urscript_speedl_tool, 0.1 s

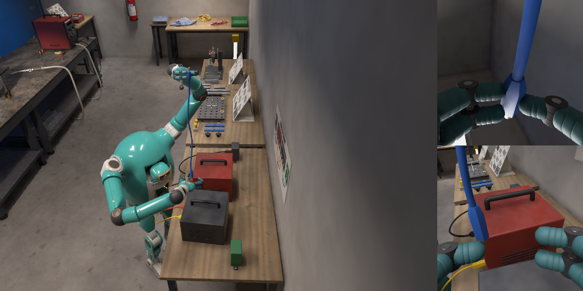R -151 1206 1284, 31 31 90, 94 0 -33, 43, tips 0 -30 130, 12 29 131, -12 29 131. L -144 601 1327, 42 -29 -86, 91 9 41, 11, tips 0 16 130, 12 -12 132, -12 -12 131. Base. Camera 1565, -1 60 80, 100 1 0

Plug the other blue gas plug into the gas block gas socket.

speedl(in_tool([0.000, 0.000, 0.000, 0.00, 0.00, 0.00]), a=5) # right
rq_move(168) # right
set_thumb([0.000, 0.000, 0.000]) # right
set_index([0.000, 0.000, 0.000]) # right
set_middle([0.000, 0.000, 0.000]) # right
speedl(in_tool([0.000, 0.000, 0.000, 0.00, 0.00, 0.00]), a=5) # left
rq_move(255) # left
set_thumb([0.000, 0.000, 0.000]) # left
set_index([0.000, 0.000, 0.000]) # left
set_middle([0.000, 0.000, 0.000]) # left
set_base([0.000, 0.000, 0.00])
